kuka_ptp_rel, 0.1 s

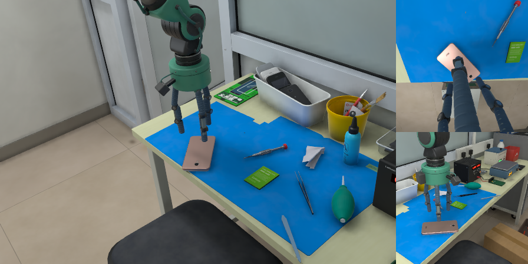R joints -4 23 50 67 0 39 -40, 772 53 86, 0 0 -100, 70 -72 0, 75. Torso joints 159. Camera 240 -756 710, 46 70 -55, 79 -60 -11

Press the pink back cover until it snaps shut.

PTP_REL {A1 -0.09, A2 -0.30, A3 -0.26, A4 0.12, A5 -0.27, A6 0.50, A7 0.28}
GRIP(114.9)
